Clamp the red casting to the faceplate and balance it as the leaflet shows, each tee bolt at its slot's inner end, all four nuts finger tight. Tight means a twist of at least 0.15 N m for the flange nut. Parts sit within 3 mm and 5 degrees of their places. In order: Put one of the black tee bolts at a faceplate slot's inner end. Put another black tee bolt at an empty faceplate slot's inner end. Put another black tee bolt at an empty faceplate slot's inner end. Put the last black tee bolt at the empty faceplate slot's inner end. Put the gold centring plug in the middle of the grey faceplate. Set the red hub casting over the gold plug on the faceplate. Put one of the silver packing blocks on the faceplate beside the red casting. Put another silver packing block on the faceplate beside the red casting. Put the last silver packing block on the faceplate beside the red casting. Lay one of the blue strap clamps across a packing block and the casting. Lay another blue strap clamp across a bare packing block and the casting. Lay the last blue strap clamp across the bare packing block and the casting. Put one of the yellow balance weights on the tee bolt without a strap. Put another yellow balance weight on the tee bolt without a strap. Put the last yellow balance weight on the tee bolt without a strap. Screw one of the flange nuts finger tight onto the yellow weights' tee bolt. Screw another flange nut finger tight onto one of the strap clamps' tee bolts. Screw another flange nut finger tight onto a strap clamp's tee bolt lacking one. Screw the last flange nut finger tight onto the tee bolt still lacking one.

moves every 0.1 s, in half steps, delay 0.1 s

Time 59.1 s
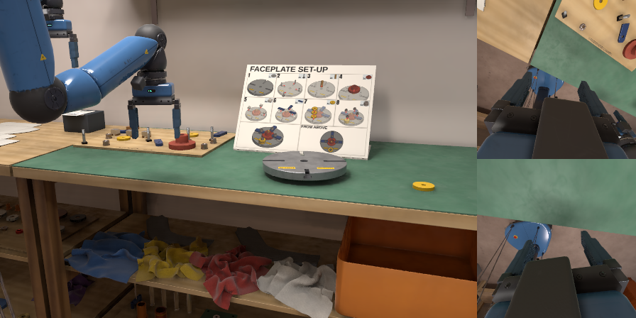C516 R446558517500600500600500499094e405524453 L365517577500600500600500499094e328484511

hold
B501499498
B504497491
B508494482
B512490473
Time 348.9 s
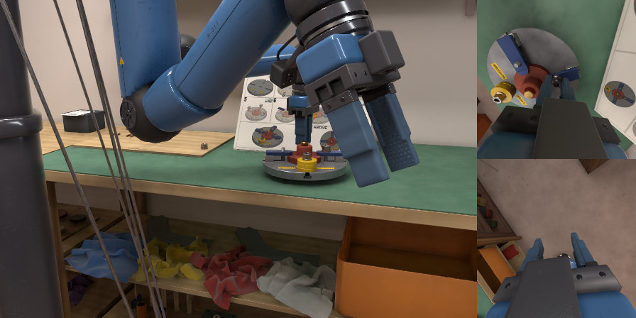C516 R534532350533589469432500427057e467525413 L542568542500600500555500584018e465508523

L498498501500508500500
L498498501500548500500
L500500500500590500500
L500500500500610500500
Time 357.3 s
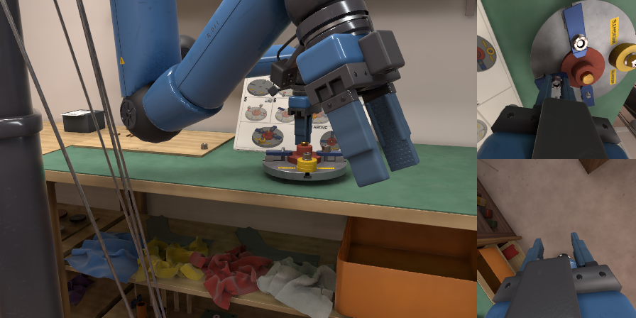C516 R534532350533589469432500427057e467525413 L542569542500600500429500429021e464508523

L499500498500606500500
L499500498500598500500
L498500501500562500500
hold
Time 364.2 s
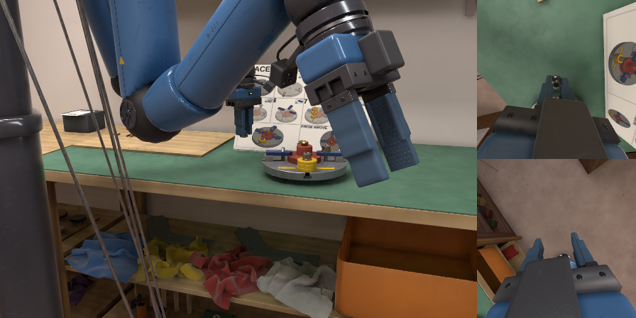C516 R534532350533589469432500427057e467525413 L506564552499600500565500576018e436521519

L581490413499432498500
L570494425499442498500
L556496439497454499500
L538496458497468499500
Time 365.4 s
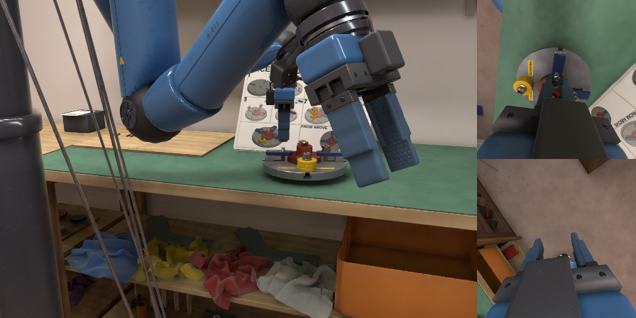C516 R534532350533589469432500427057e467525413 L527562529500600500510500600018e449517516

L500504500
L500510500
L500516500
L500518500
L500516500
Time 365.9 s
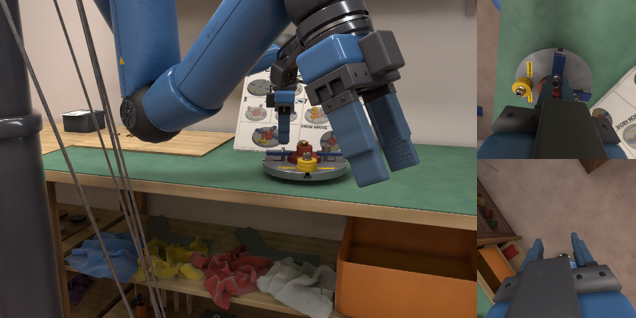C516 R534532350533589469432500427057e467525413 L527565529500600500510500600018e449517516

L500514500
L500510500
L498506501
L498504501
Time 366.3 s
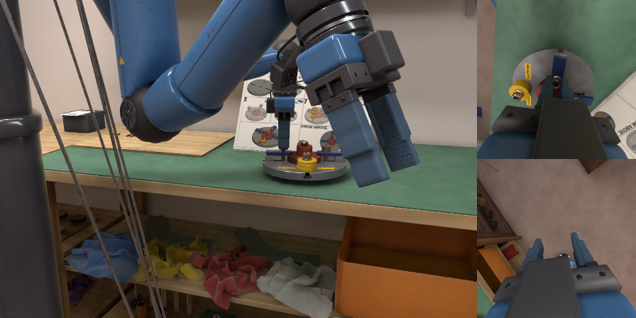C516 R534532350533589469432500427057e467525413 L527568529500600500510500600018e449517516

hold
hold
L500500500500546500500
L500500500500592500500
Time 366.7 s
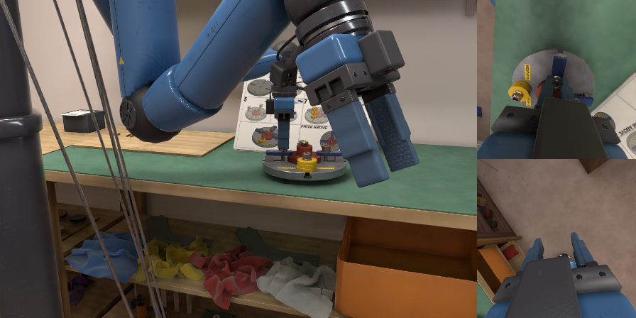C516 R534532350533589469432500427057e467525413 L527568529500600500524500597018e449517516

L500500500500606500500
L500500500499606498500
L500500500499608498500
L501500502500608500500
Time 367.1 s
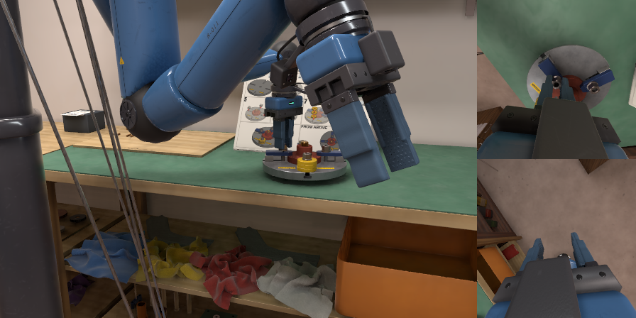C516 R534532350533589469432500427057e467525413 L527568529500600500587500549018e448517516

L501500502500608500500
L501500502500608500500
L500500500502608499500
L500500500502608499500
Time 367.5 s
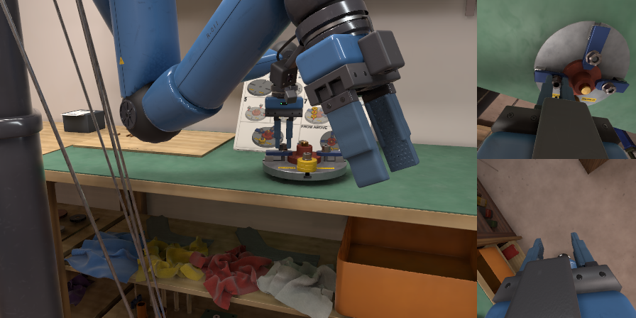C516 R534532350533589469432500427057e467525413 L527568529500600500595500469018e449517516

L503500501500608500500
L503500501500608500500
L501500502499608498500
L501500502499608498500
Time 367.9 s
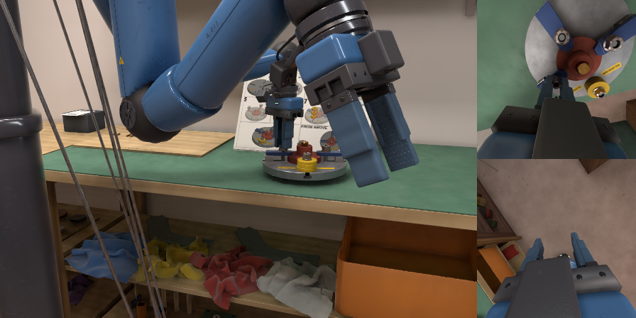C516 R534532350534589469432500427057e467525413 L527568529500600500541500409018e449517516

L502500499500608500500
L502500499502608499500
L502500499501608497500
L502500499499608498500
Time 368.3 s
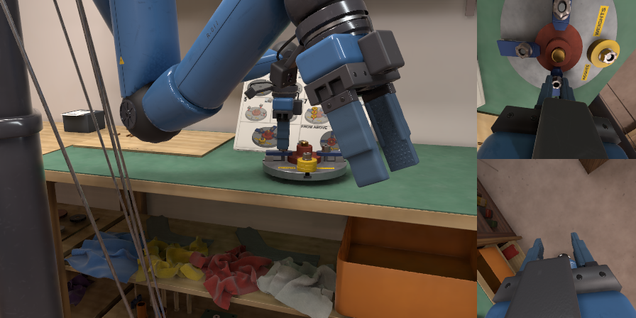C516 R534532350534589469432500427057e467525413 L527568529500600500461500408018e449517516

L502500499499608498500
L502500499500608500500
L502500499500608500500
L500500500499608498500
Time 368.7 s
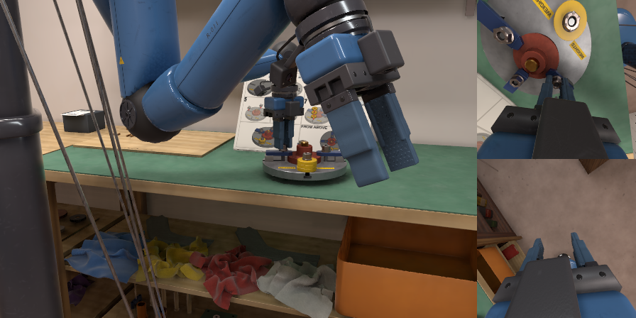C516 R534532350533589469432500427057e467525413 L527568529499600500406499466018e449517516

L500500500499608498500
L500500500499608498500
L502500499500608500500
L502500499500608500500
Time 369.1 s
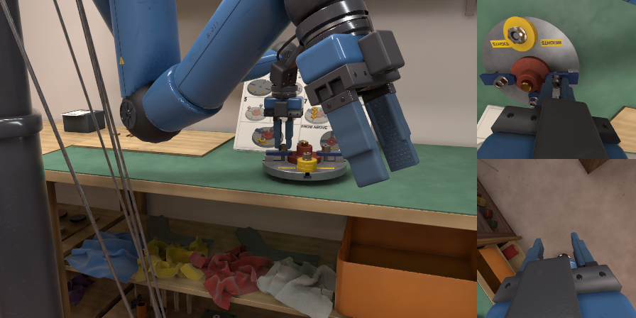C516 R534532350533589469432500427057e467525413 L527568529500600500412500547018e449517516

L500500500499608498500
L500500500499600498500
L500500500500562500500
L500500500500522500500
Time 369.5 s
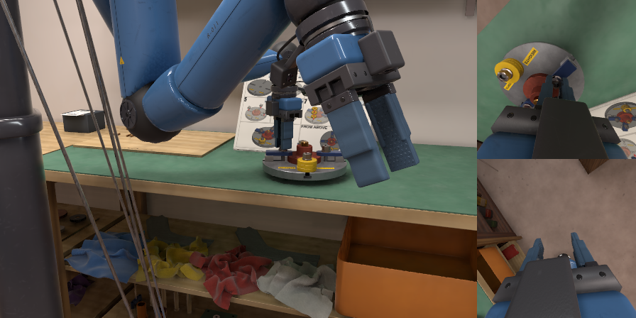C516 R534532350533589469432500427057e467525413 L527568529500600500460500592018e449517516

hold
hold
L500500500500500500515
L500500500500500500509
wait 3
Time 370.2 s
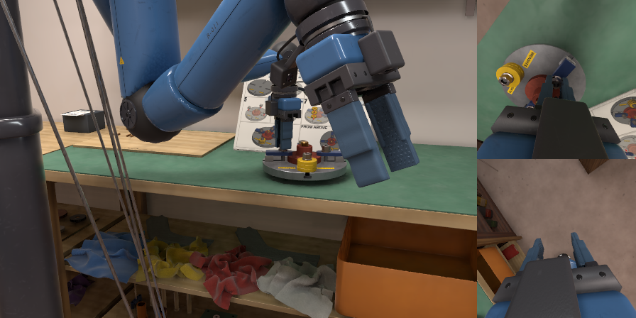C516 R534532350533589469432500427057e467525413 L527568529500600500462500592023e449517516

hold
L500498500500492500500
L500498500500452500500
L500500500500408500500
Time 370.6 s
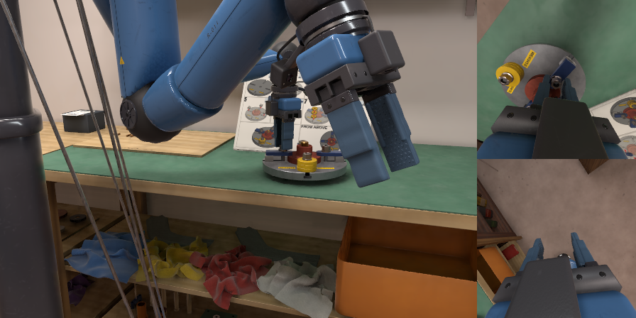C516 R534532350533589469432500427057e467525413 L527568529500600500455500589027e449517516

L500500500500390500500
L500500500500386500500
L500500500500386500500
L500500500500386500500
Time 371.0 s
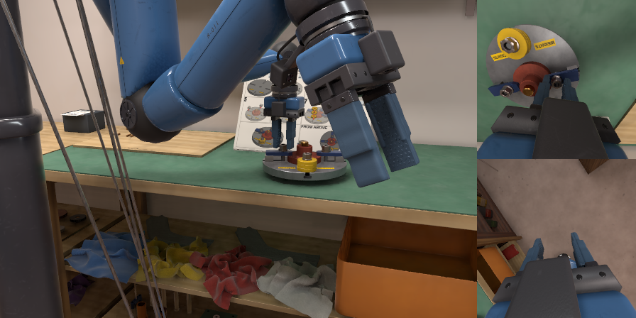C516 R534532350533589469432500427057e467525413 L527568529500600500404500527027e449517516

L500498500500386500500
L498498501500386500500
L497500499500386500500
L500500500500388500500
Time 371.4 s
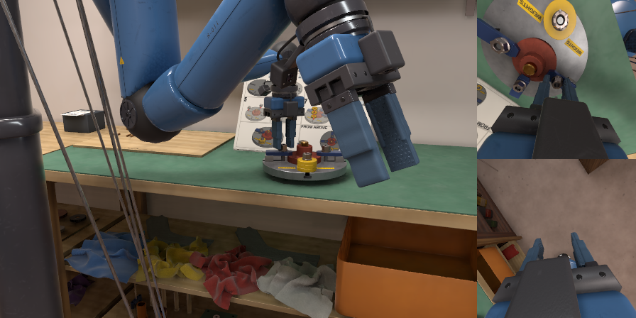C516 R534532350533589469432500427057e467525413 L527568529500600500418500443027e448518516

L500500500500388500500
L500498500498386501500
L500500500498386501500
L500500500500386500500
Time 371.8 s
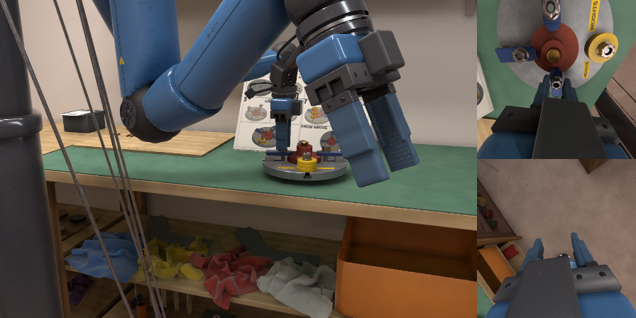C516 R534532350533589469432500427057e467525413 L527568529500600500490500400027e449517516

L500500500500386500500
L500498500500386500500
L500498500500386500500
L500500500500386500500
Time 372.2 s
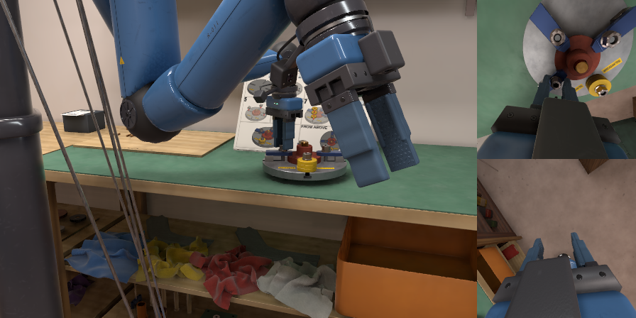C516 R534532350533589469432500427057e467525413 L527568529500600500570500429027e449517516

L500500500500388500500
L500500500500386500500
L500500500500386500500
L500500500500388500500
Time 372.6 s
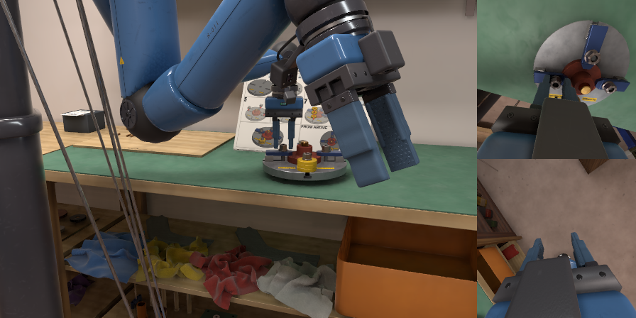C516 R534532350533589469432500427057e467525413 L527568529500600500600500508027e449517516

L500498500500386500500
L498498501500394500473
L498500501500434500500
hold
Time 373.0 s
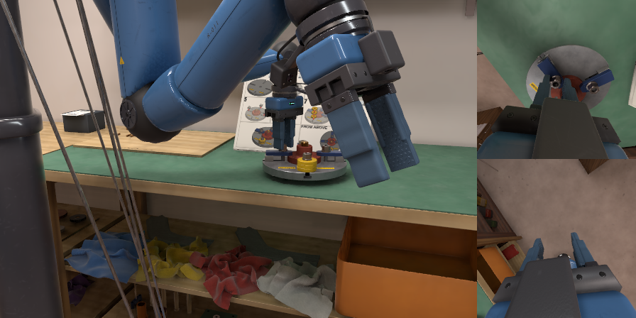C516 R534532350533589469432500427057e467525413 L527568529500600500564500577027e449517516

hold
L500500500499500498500
hold
L500500500500508500500
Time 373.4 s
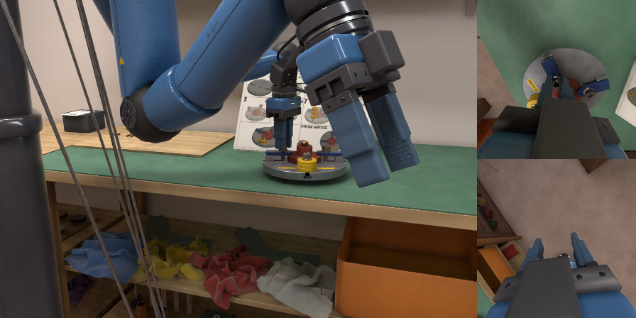C516 R534532350533589469432500427057e467525413 L527568529500600500561500579018e448517516

L502500499500548500500
L502500499500592500500
L500500500500610500500
L500500500500614500500
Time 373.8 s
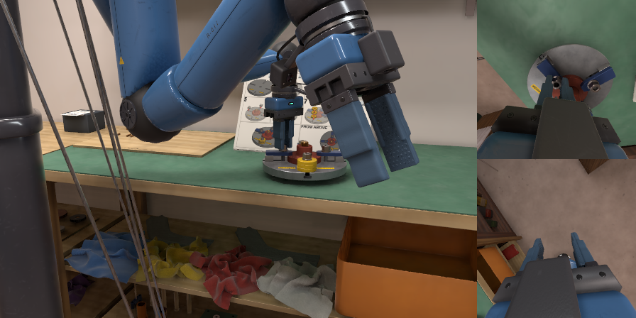C516 R534532350533589469432500427057e467525413 L527568529500600500590500543018e449517516

L500500500500614500500
L500500500500614500500
L500500500500614500500
L500500500500614500500
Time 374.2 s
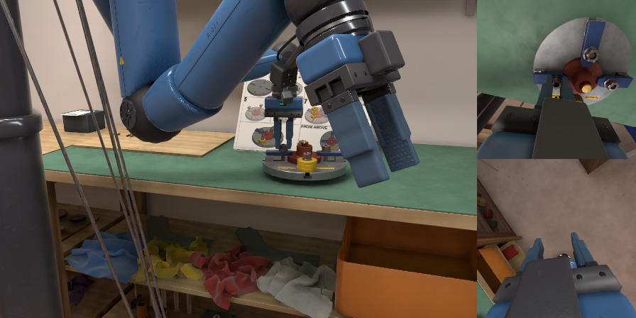C516 R534532350533589469432500427057e467525413 L527568529500600500591500458018e449517516

L500500500500614500500
L500500500500614500500
L501500502500612500500
L501500502500612500500
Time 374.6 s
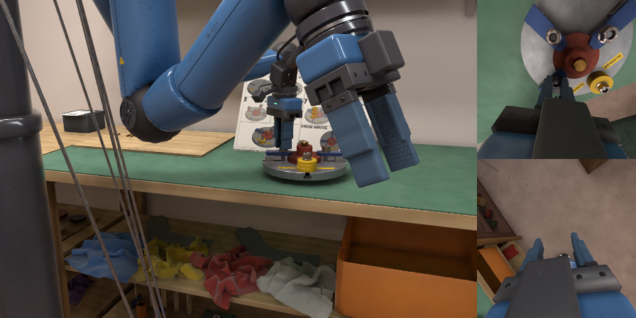C516 R534532350533589469432500427057e467525413 L527568529500600499527500404018e449517516

L501500502501614497500
L501500502501614497500
L501500502502614499500
L501500502502614499500
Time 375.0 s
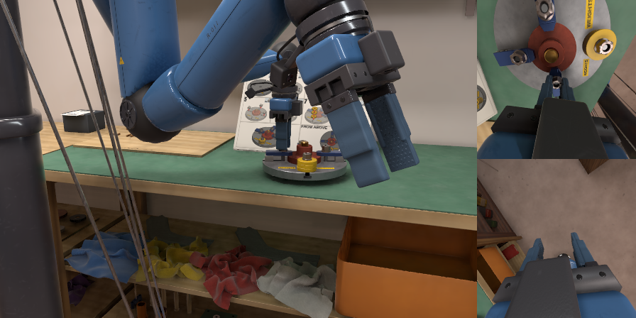C516 R534532350533589469432500427057e467525413 L527568529500600499444499417018e449517516

L501500502501614497500
L501500502499614498500
L503500501502614499500
L502500499502614499500
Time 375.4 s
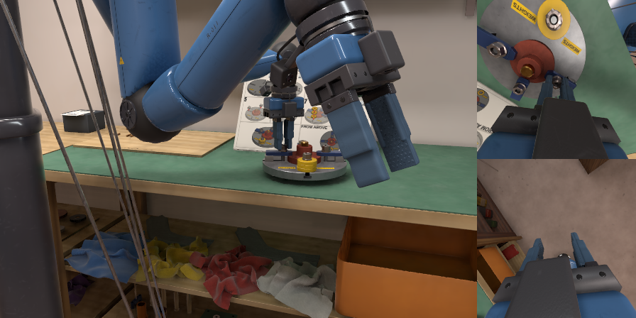C516 R534532350533589469432500427057e467525413 L527568529500600499401499490018e449517516

L502500499499614498500
L500500500499614498500
L500500500499614498500
L502500499499606498500
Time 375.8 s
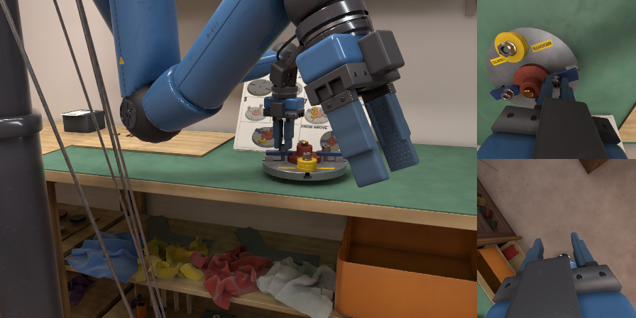C516 R534532350533589469432500427057e467525413 L527568529500600500428500570018e449517516

L502500499499566498500
L502500499499522498500
hold
hold
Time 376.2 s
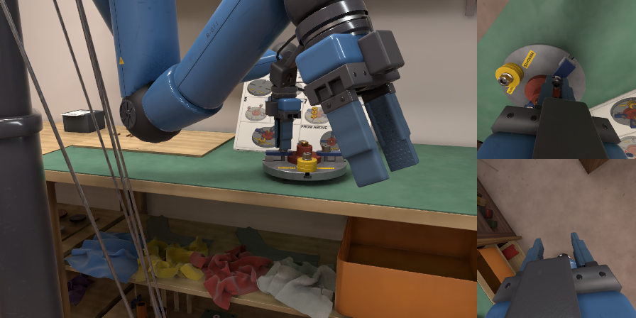C516 R534532350534589469432500427057e467525413 L527568529500600500462500592018e449517516

L502500499500500500515
L502500499500500500509
hold
hold
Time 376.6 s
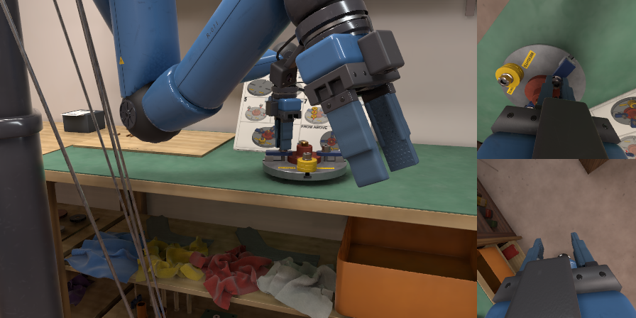C516 R534532350533589469432500427057e467525413 L527568529499600500462500592018e449517516

hold
hold
L498498501499474498500
L498498501500428500500
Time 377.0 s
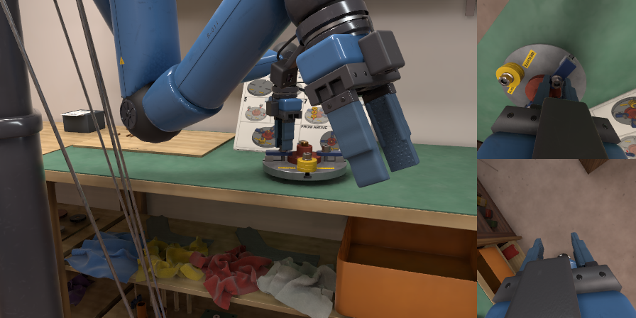C516 R534532350533589469432500427057e467525413 L527568529500600500459500591027e449517516

L498500501500396500500
L500500500500388500500
L500500500500386500500
L500500500500386500500
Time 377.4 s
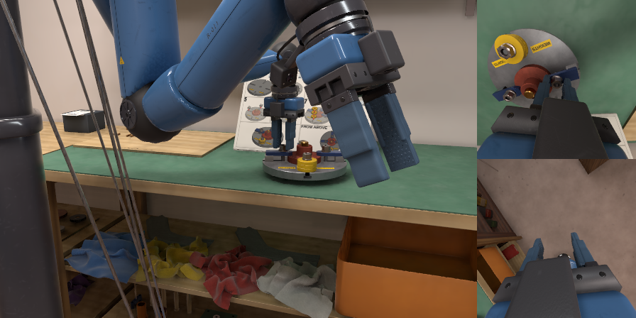C516 R534532350533589469432500427057e467525413 L527568529500600500407500537027e449517516

L500500500501386502500
L500500500501386502500
L500498500500386500500
L497500499500386500500
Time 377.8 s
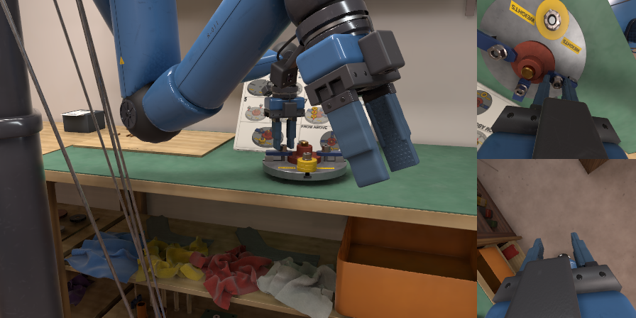C516 R534532350533589469432500427057e467525413 L527568529500600500412500453027e449517516

L498500501500386500500
L500500500500386500500
L500498500500386500500
L500498500500388500500
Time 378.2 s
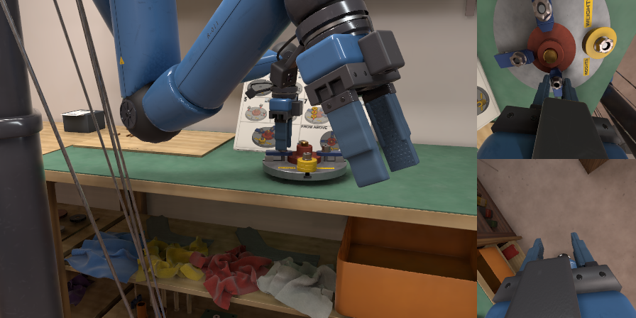C516 R534532350533589469432500427057e467525413 L527568529500600500480500402027e449517516

L500500500500388500500
L500500500500386500500
L500500500500386500500
L500500500500386500500
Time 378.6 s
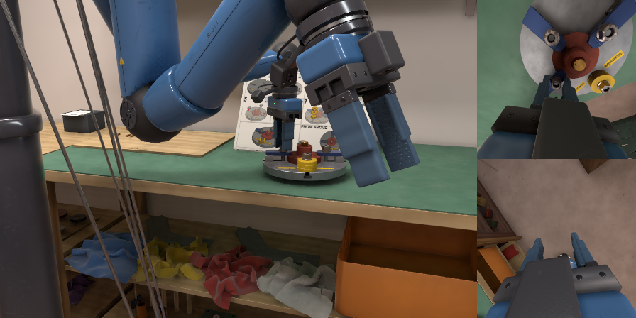C516 R534532350533589469432500427057e467525413 L527568529500600500562500421027e449517516

L500500500500386500500
L500498500500386500500
L500498500500386500500
L500500500500386500500
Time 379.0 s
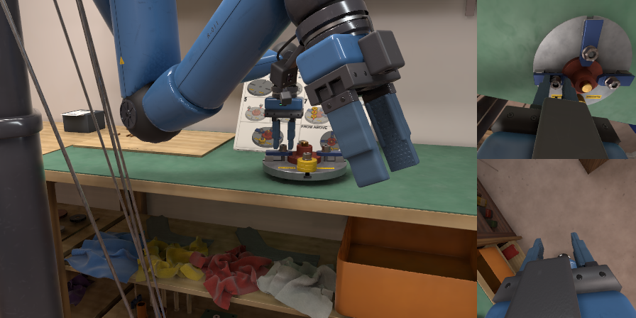C516 R534532350533589469432500427057e467525413 L527568529500600500600500497027e449517516

L500500500500386500500
L500500500500386500500
L500500500500412500473
L498500501500460500500
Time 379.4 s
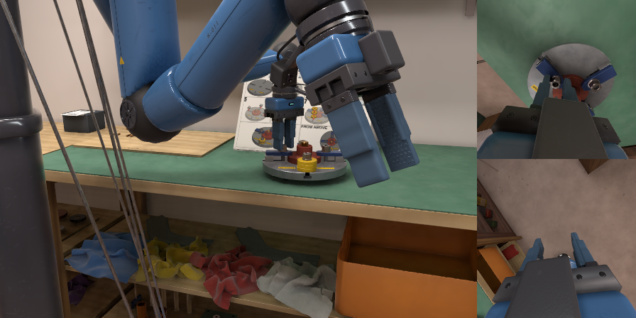C516 R534532350533589469432500427057e467525413 L527568529500600500569501573027e449517516

hold
hold
L499498498500500500500
hold
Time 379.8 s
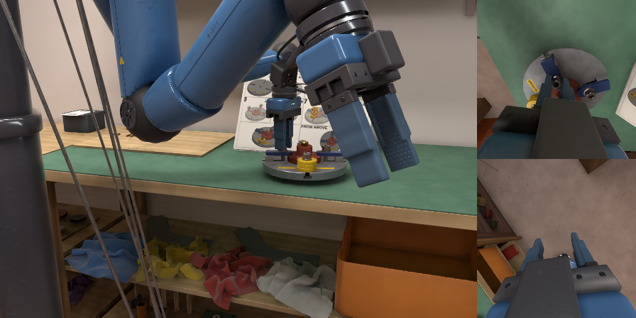C516 R534532350533589469432500427057e467525413 L527568529500600500561501579018e449517516

L500500500500526500500
L500500500500572500500
L500500500499604498500
L500500500499612498500
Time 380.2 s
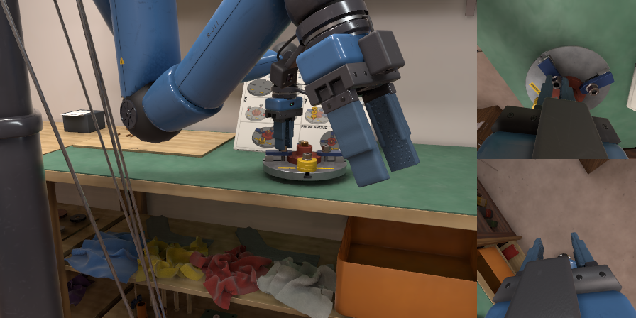C516 R534532350533589469432500427057e467525413 L527568529500600500585500553018e449517516

L500500500500614500500
L500500500500614500500
L500500500500614500500
L500500500500614500500
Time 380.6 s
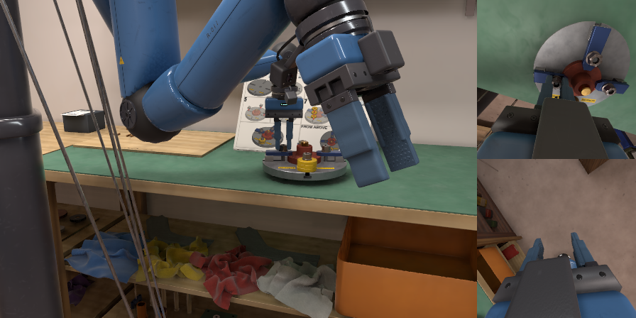C516 R534532350533589469432500427057e467525413 L527569529500600500595500469018e449517516

L500500500500614500500
L500500500502614499500
L500500500502614499500
L501500502500614500500
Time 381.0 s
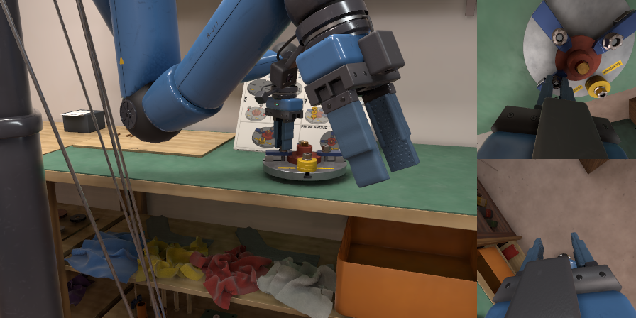C516 R534532350533589469432500427057e467525413 L527569529500600500537500407018e448517516

L501500502500614500500
L501500502500614500500
L501500502501614497500
L501500502501614497500
